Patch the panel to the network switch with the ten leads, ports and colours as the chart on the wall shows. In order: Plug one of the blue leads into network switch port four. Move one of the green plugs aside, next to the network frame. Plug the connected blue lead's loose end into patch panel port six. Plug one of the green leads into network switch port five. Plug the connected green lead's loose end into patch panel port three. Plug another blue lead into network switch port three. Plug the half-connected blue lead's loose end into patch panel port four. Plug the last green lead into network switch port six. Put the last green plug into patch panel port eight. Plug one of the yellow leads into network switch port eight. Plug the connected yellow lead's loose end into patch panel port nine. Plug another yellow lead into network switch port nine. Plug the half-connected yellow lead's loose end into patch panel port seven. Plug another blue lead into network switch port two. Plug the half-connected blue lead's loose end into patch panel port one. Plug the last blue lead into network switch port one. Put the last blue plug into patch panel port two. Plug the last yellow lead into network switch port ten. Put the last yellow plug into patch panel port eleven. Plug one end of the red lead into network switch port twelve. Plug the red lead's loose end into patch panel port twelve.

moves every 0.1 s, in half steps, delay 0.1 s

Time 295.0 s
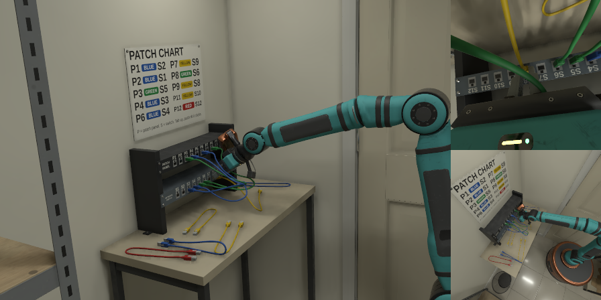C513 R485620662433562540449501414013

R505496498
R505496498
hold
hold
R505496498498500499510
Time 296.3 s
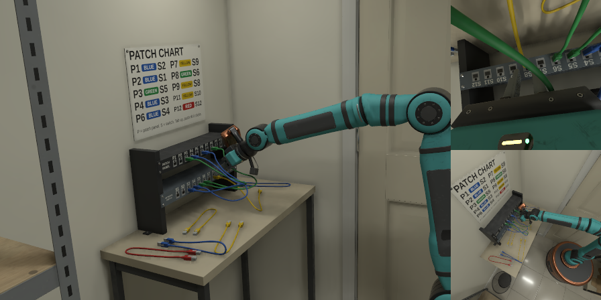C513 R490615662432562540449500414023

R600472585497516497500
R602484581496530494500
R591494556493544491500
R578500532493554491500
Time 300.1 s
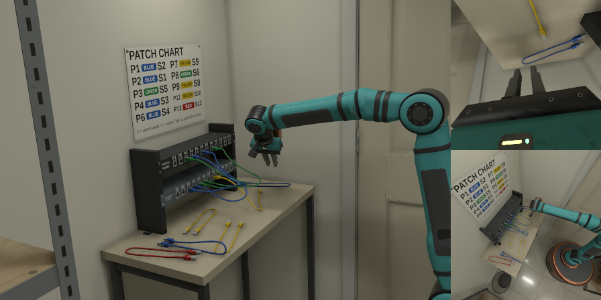C513 R539620679519584550409496540020

R440608533522446536500
R442614534519452534500
R453608532511466524500
R467590529
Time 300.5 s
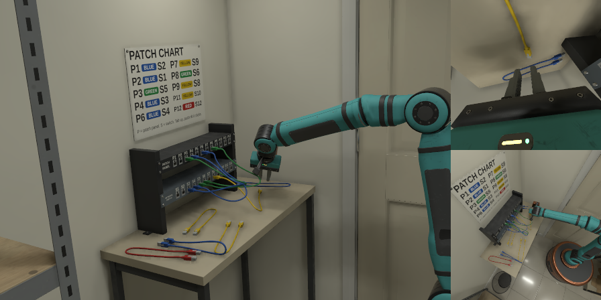C513 R530637685492580560404479516020

R480568524503490508500
R490542514
R497520506502498502480
hold
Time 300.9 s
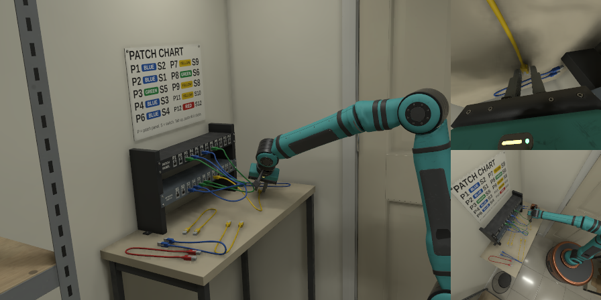C513 R528645688487579560404475511014

hold
hold
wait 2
R500476500
R500450498500498500500
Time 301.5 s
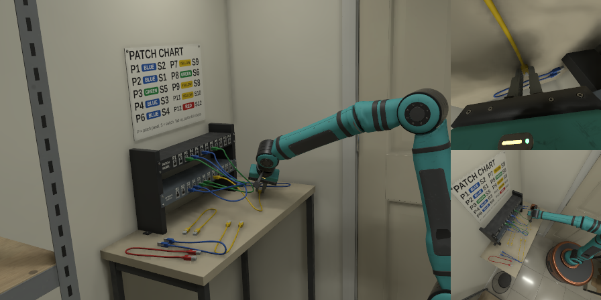C513 R528646688487579560404476511013

R497414494500486498500
R493386491499472494500
R484360485499450490500
R477346479499430486500
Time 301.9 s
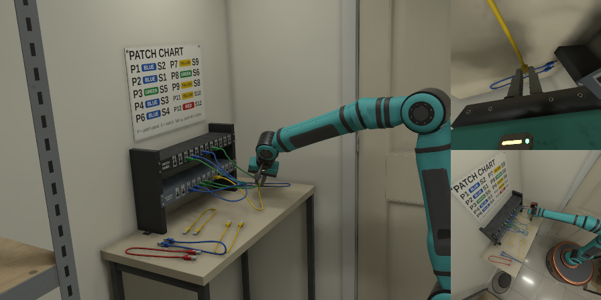C513 R527633687484579559403478503013

R472336474502414482500
R467332470504406482500
R457338462508402483500
R444352454510406484500
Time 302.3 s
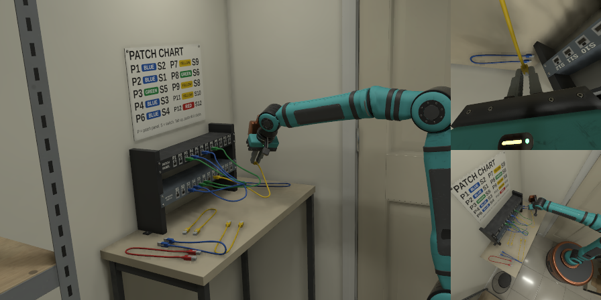C513 R522608683468581548409487460013

R426386439509416487500
R408422426510430490500
R396458419507446492500
R395482421506458495500
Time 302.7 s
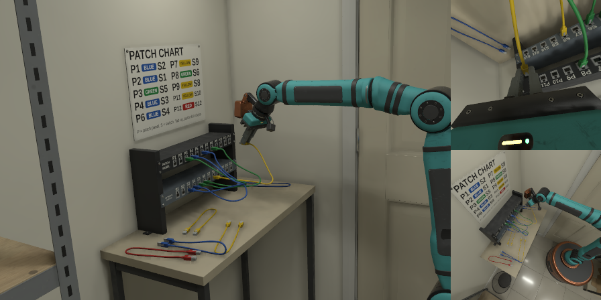C513 R510591674455582535434496425013

R414506439505470496500
R435522461
R459522479
hold
